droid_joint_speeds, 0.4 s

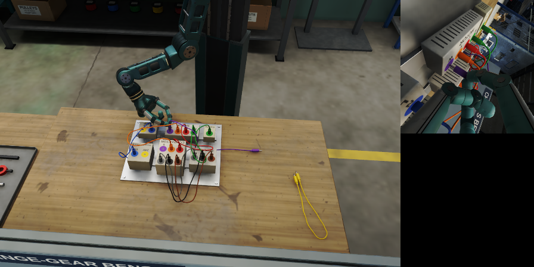R joints 41 8 75 30 -99 -118, 377 -23 927, 22 94 -27, 7 26 96, 14, tips 0 30 105, 7 4 149, -7 4 149. Torso joints 825. Base. Camera 1070 438 1866, -58 -27 -77, -42 91 0

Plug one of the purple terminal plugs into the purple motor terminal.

[0.00, 0.02, -0.09, -0.01, 0.07, -0.03, 1.00, 0.000, 0.000, 0.000, 0.000, 0.000, 0.000, 0.000, 0.000, 0.000, 0.000, 0.000, 0.000, 0.000]
